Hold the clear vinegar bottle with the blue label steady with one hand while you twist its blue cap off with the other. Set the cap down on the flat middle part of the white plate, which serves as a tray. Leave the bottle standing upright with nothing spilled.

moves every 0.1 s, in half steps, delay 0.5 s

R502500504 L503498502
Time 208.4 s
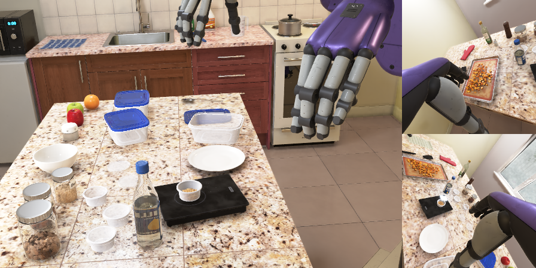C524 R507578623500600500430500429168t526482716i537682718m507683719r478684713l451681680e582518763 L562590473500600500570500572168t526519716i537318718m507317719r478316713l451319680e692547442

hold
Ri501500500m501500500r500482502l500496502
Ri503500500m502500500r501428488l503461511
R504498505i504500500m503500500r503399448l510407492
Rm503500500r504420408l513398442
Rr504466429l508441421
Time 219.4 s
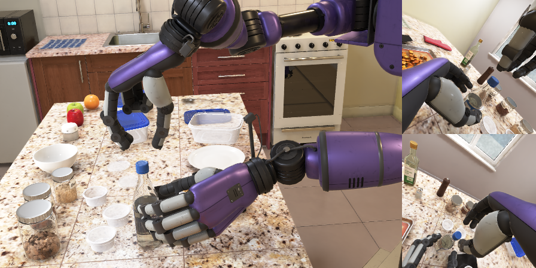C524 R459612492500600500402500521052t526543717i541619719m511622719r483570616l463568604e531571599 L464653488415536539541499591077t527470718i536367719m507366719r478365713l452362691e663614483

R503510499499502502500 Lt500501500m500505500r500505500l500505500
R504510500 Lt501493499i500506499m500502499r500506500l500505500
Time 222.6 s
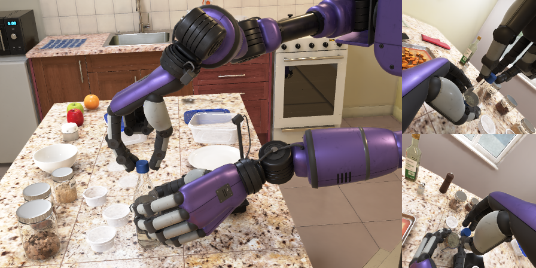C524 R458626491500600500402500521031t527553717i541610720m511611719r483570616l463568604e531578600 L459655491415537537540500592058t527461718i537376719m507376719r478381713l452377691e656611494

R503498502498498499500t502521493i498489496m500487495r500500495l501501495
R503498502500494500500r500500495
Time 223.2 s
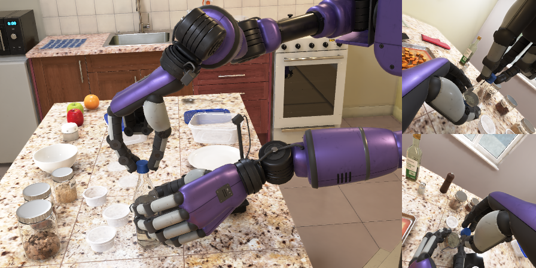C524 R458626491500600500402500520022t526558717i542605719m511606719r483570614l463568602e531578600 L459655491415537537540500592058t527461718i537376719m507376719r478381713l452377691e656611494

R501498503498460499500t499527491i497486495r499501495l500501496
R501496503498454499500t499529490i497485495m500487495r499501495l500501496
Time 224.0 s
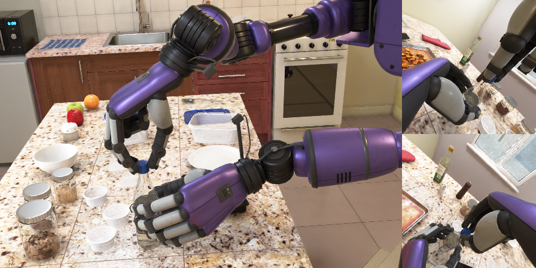C524 R458626491499600501402500479019t529559717i542604719m511604719r483571601l462572591e525583614 L459655491415537537540500592058t527460718i537376719m507376719r478381713l452377691e656611494

R501498503495442497500
R501496503497442498500
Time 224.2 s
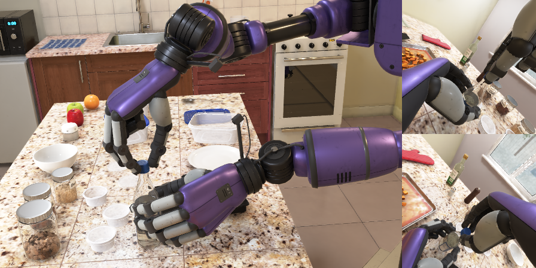C524 R458626491500600502409501458019t528559717i542604719m511605719r483573599l462573589e522584620 L459655491415537537540500592058t527460718i537376719m507376719r478381713l452377691e656611494

R499496502496442500500
R501496503496444500500 L507506500
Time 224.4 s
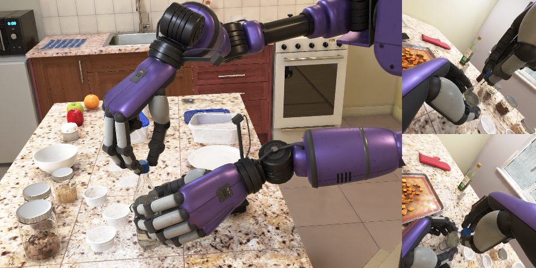C524 R458626491500600502422501438019t527559717i542603719m511605719r482574598l462574589e520585625 L459655491415537537540500592058t527460718i537376719m507376719r478381713l452377691e656611494

R501496503497450498500
R501498503497462498500
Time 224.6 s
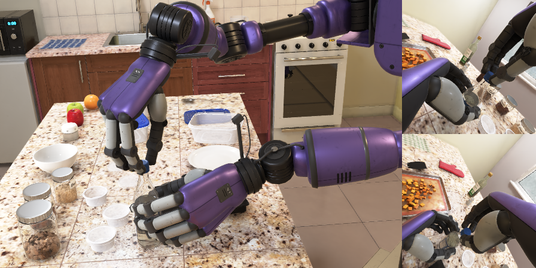C524 R458626491500600502438502422019t527558717i542603719m511605719r482574598l461574589e519586628 L459655491415537537540500592058t527460718i537376719m507376719r478381713l452377691e656611494

R503496502498474499500
R503496502
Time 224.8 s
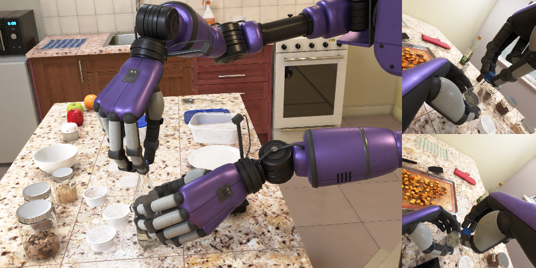C524 R458626491500600502457502410019t527558717i542603719m511605719r482575598l461574589e519586628 L459655491415537537540500592058t527460718i537376719m507376719r478381713l452377691e656611494

R502496501500500500500
R502496501
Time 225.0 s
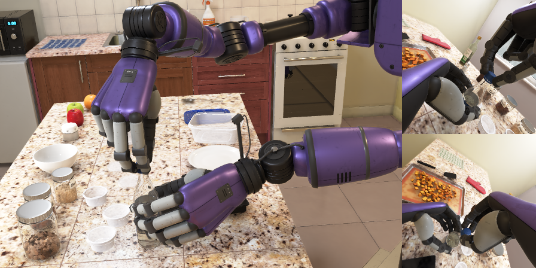C524 R458626491500600501478501402019t527559717i542603719m511605719r482575598l461574589e520585627 L459655491415537537540500592058t527460718i537376719m507376719r478381713l452377691e656611494

Lt497469492
hold
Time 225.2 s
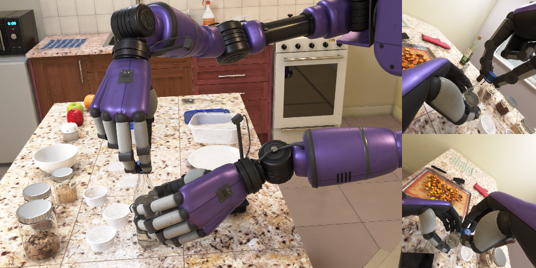C524 R458626491501600500492500400019t527559717i542603719m511605719r482575598l461574589e521584623 L459655491415538537540500592058t527460718i537376719m507376719r478381713l452377691e656611494

hold
hold
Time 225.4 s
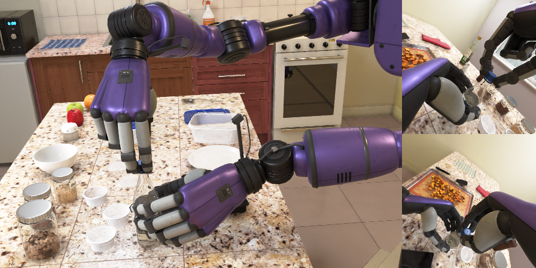C524 R458626491501600501495501400019t527559717i542603719m511605719r482575598l461574589e521583621 L459655491415537537540500592058t527460718i537376719m507376719r478381713l452377691e656611494

hold
R502496501
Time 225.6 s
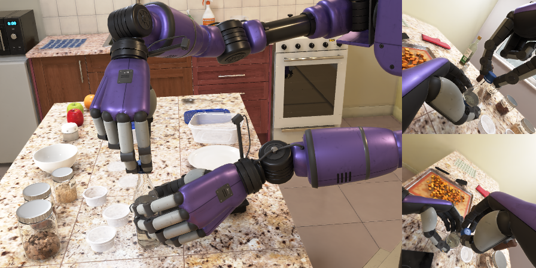C524 R458626491501600501494501400019t526559717i542603719m511605719r482575598l461574589e521583621 L459655491415537537540500592058t527460718i537376719m507376719r478381713l452377691e656611494

hold
hold
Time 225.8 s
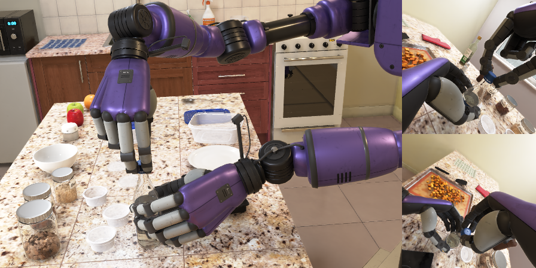C524 R458626491501600501494501400019t526559717i542603719m511605719r482575598l461574589e521583622 L459655491415537537540500592058t527460718i537376719m507376719r478381713l452377691e656611494

Rt501522493i498490496m499489495r500501499
Rt500507498i499497499m500496499l501500500
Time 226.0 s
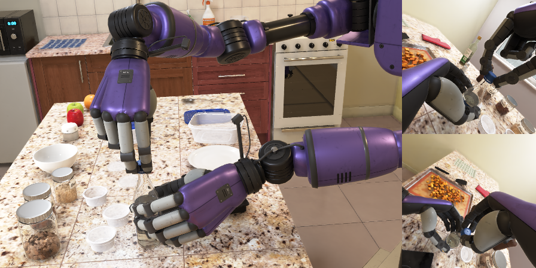C524 R458626491501600501494501400019t526559717i542603719m511605719r482575598l461574589e521583622 L459655491415537537540500592058t527460718i537376719m507376719r478381713l452377691e656611494

Rt500499500i500501500m500501500r500499500l500500501
Rt500498500i500502500m500502500r500499500l500500501
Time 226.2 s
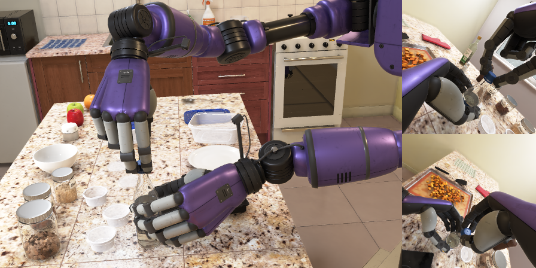C524 R458626491501600501494501400019t526559717i542603719m511605719r482575598l461574589e521583622 L459655491415537537540500592058t527460717i537376719m507376719r478381713l452377691e656611494

Rt500498500i500503500m500503500l501500500
R501496503500504500500t500497500i500504500m500504500l501500500e513480463
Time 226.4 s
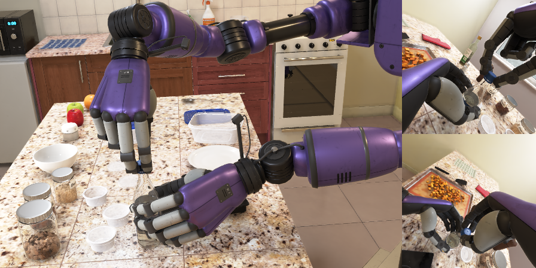C524 R458626491501600501494501400019t526559717i542603719m511605719r482575598l461574589e521583621 L459655491415537537540499592058t527460717i537376719m507376719r478381713l452377691e656611494

R501498503500512500500t500490500i500511500m500510500r500498507l501497506
R501498503500524500500t500490500r500498506l500498506
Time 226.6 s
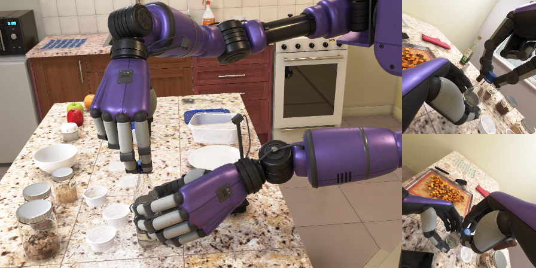C524 R458626491501600501494501400021t526557717i542604719m511605719r482575598l461574589e521583621 L459655491415537537540499592058t527460717i537376719m507376719r478381713l452377691e656611494

R503498502497540501500t500495500r500498512l501498505e505528491
R503498502497556501500l502496506e506538490
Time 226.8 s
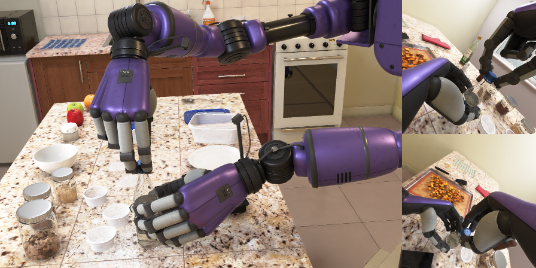C524 R458625491501600501494501400025t527555717i542606719m511607719r482574598l461574589e521583621 L459655491415538537540500592058t527460717i537376719m507376719r478381713l452377691e656611494

R506500501500564500500t500501500r500499508l502497506e514538473
R504500500502564501500t500501500l501498505
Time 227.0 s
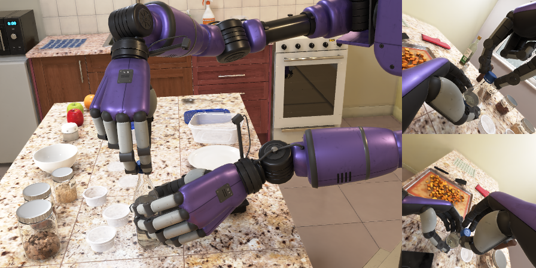C524 R458625491501600501492501400030t526553717i542609719m511610719r483574599l461573589e521582622 L459655491415538537540500592058t526460717i537376719m507376719r478381713l452377691e656611494

R505500496503564499500r500500502l501500503
R503502499503566499500r500500501l500500503
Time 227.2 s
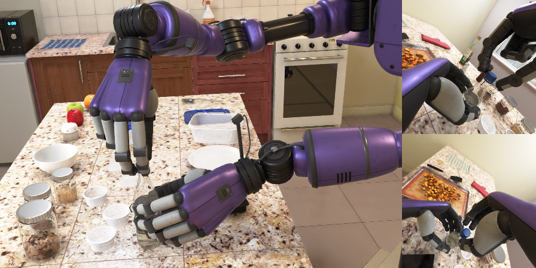C524 R458625491501600501480501402045t526545717i542616719m511617719r483572605l461571595e520583624 L459655491415538537540500592058t526460717i537376719m507376719r478381713l452377691e656611494

R503500499504566500500l500501502
R505500499504564500500
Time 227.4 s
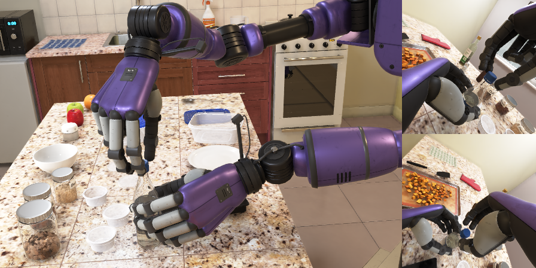C524 R458625491501600499457500410045t526546717i542617719m511617719r483571612l462568599e520588628 L459655491415538537540500592058t526460717i537376719m507376719r478381713l452377691e656611494

R507498497505564499500
R505500499507564500500t500503500i500497500m500497500e540458391
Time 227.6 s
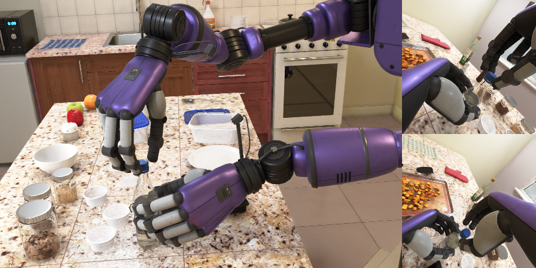C524 R458625491501600498436499423045t526546717i542617719m511617719r483570615l463567602e520592629 L459655491415537537540500592058t526460717i537376719m507376719r478381713l452377691e656611494

R504502498507562500500t500506499i499498500m500497499r500500499l501500499
R503498499506560501500t500502500i500498500m500497500r500500501l501500500
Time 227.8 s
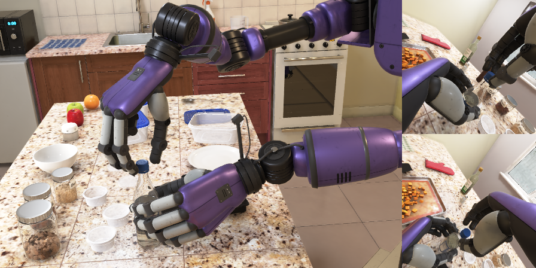C524 R458625491501600497418499443045t527547717i542617719m511617719r483570615l463568603e521592626 L459655491415537537540500592058t526460717i537376719m507376719r478381713l452377691e656611494

R504498500506546501500t500508500i500491500m500490500r500500501
R507500500506530501500t500509500i500489500m500489500l500500501
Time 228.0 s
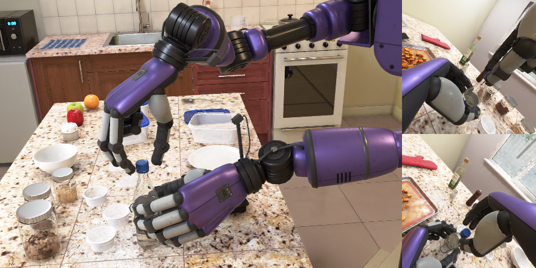C524 R458625491501600496406499465044t527547717i542617719m511617719r483570615l462568604e523592621 L459655491415537537540500592058t526460717i537376719m507376719r478381713l452377691e656611494

R506500501504514500500t500504499i499498499m500498499r500500499l500500499
R503500502t501514496i499496498m500495497r500500495l500501496
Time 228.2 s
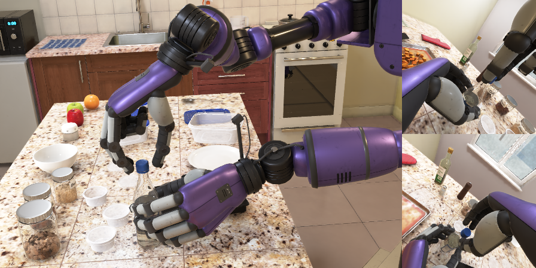C524 R458625491501600497401501489041t527548717i542615719m511616719r483570615l462568604e525589614 L459655491415537537540500592058t526460717i537376719m507376719r478381713l452377691e656611494

Rt502524492i498491496m500489494l501501495
Rt502524493i498489497m499487495r500500495l501501496
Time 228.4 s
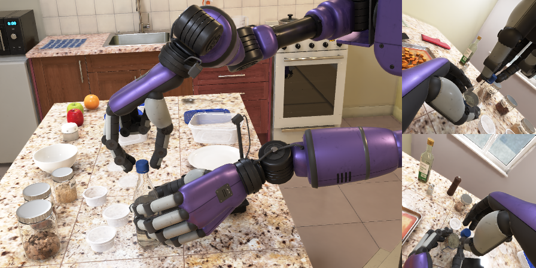C524 R458625491501600497401501511037t527551717i542614719m511614719r483570616l463568604e529586605 L459655491415537537540500592058t526460717i537376719m507376719r478381713l452377691e656611494

R501498503500498500500t501517495i499492498m499490496r500500495l501501496
R501498503500496500500t501520494i499491498m499489496r500501495l501501496
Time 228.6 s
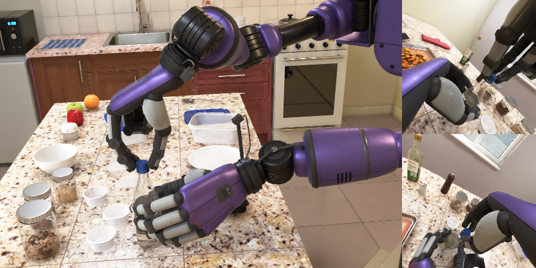C524 R458625491501600498402501521024t527556717i542606719m511607720r483570616l463568604e532583600 L459655491415537537540500592058t526460717i537376719m507376719r478381713l452377691e656611494

R501498505500488500500t501523492i498490497m500487495r500501495l501501496
R502498504500476500500t501525492i498489497r500501495l500501496
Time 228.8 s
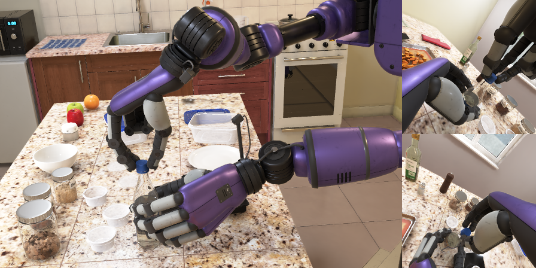C524 R458625490501600499402501521022t527559716i541607718m511608718r483570613l463569601e533583598 L459655491415538537540500592058t526460717i537376719m507376719r478381713l452377691e656611494

R501498503500458500500t501526492m500486495r499501495l500501496
R500498504498444499500i498488496r499501495l500501496e476514547
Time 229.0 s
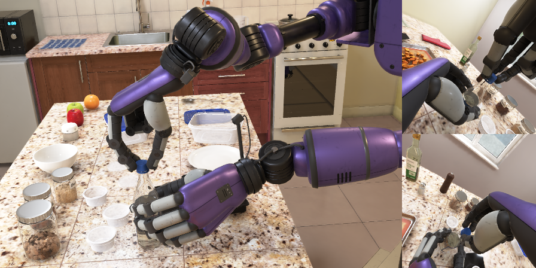C524 R458625490500600499402501521021t527559716i541606718m510607718r483570610l463569599e533583598 L459655491415538537540500592058t526460717i537376719m507376719r478381713l452377691e656611494

R499498506497436498500r499502497l500501497
R499498506497432498500
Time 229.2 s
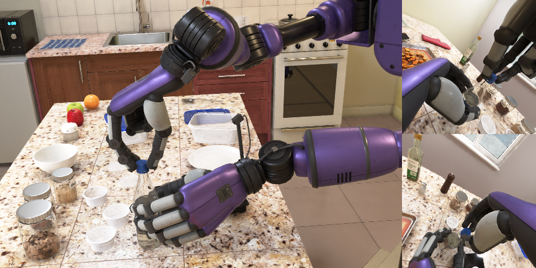C524 R458625490500600500402501518021t527559716i541605718m510607718r483571606l463570596e533583599 L459655491415538537540500592058t526460717i537376719m507376719r478381713l452377691e656611494

R498500503497432498500r500503498l500501499
R498498503495432497500
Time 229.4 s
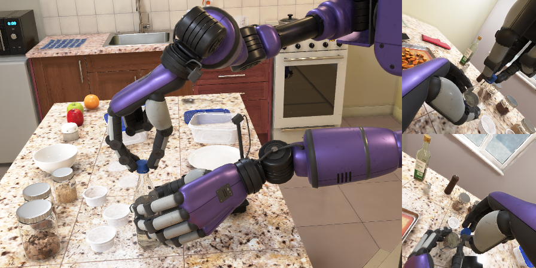C524 R458625490500600500400500507020t527559716i541605718m511607718r483571603l463571593e531585602 L459655491415538537540500592058t526460717i537376719m507376719r478381713l452377691e656611494

R500498504495432497500
R499498506494434499500e494502513
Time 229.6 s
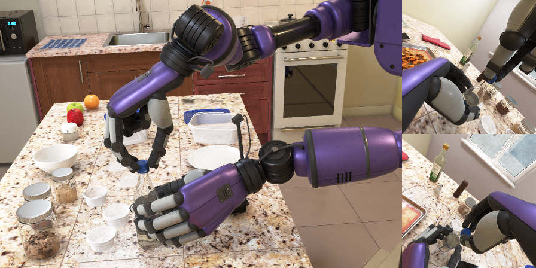C524 R458625491500600501401500484020t527559717i541605718m511607719r483572600l462572590e527586609 L459655491415538537540500592058t526460717i537376719m507376719r478381713l452377691e656611494

R498498503494436499500
R499498502495436497500e507486481
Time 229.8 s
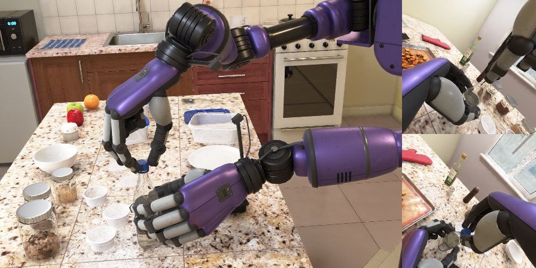C524 R458625491500600502409500459020t527559717i541605718m511607719r482573599l462572589e524588617 L459655491415538537540500592058t526460717i537376719m507376719r478381713l452377691e656611494

R499498502495438497500
R498498503494442499500
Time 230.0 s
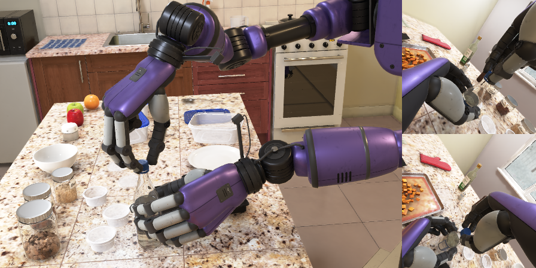C524 R458625491500600503422502437020t527559717i541605718m511606719r483575598l461573589e522589622 L459655491415538537540500592058t526460717i537376719m507376719r478381713l452377691e656611494

R501498503494454499500
R502498501496470500500 Lt496470493m501508498r501504499
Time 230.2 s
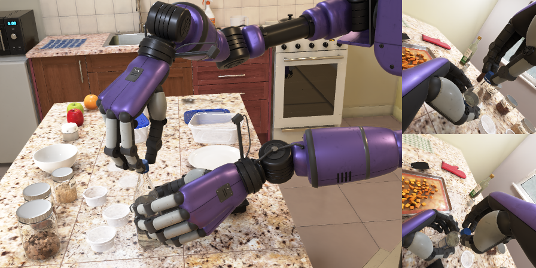C524 R458625491500600503441502419020t527559717i541604718m511606719r483575598l461573589e521589626 L459655491415538537540500592058t526460717i537376719m507376719r478381713l452377691e656611494

R502498501497486501500
hold
